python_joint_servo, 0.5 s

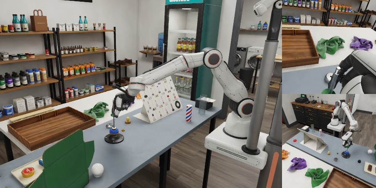R joints -47 33 83 -64 57 104, 656 470 163, 23 32 -92, 81 -59 0, 16, tips 25 40 155, 25 90 157, 9 64 89, -15 61 80, -32 59 72. Torso joints 530. Base. Camera -285 1297 714, 62 -72 -32, -75 -66 1
arm.servo_j([-0.823, 0.574, 1.440, -1.109, 0.991, 1.820])
arm.gripper.move(0.016)
arm.move_thumb(0.025, 0.040, 0.155)
arm.move_index(0.025, 0.090, 0.157)
arm.move_middle(0.009, 0.064, 0.089)
arm.move_ring(-0.015, 0.061, 0.080)
arm.move_little(-0.032, 0.059, 0.072)
torso.move(0.530)
base.move(0.000, 0.000, 0.000)

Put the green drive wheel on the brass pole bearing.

arm.servo_j([-0.825, 0.673, 1.500, -1.207, 0.880, 2.044])
arm.gripper.move(0.001)
arm.move_thumb(0.025, 0.043, 0.154)
arm.move_index(0.025, 0.087, 0.156)
arm.move_middle(0.009, 0.065, 0.089)
arm.move_little(-0.031, 0.059, 0.073)
